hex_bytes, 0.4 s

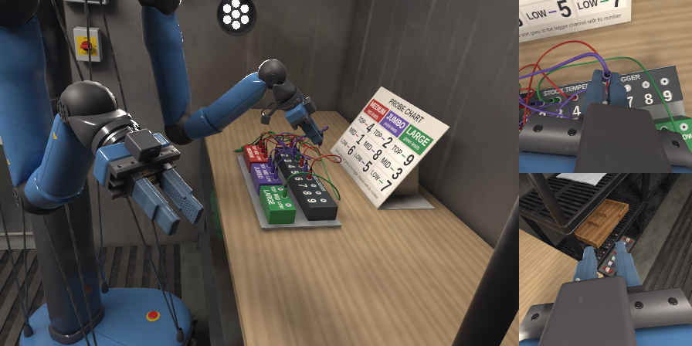R -71 273 413, 70 37 -61, -65 0 -76, 27. L 201 391 1045, 66 75 7, -12 20 -97, 10. Base. Camera 581, 4 44 89, 100 -10 0

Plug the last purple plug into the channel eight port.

800800800800800800B64744B4097570680B604FEC800800800
